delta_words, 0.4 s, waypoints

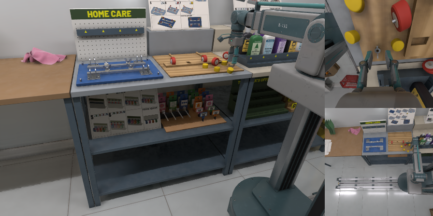R 405 351 1205, 0 100 0, -23 0 97, 34. Base. Camera 1202, 1 49 87, 100 -1 0

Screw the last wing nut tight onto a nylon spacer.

R down 27 near 3 cw 1 B500500501
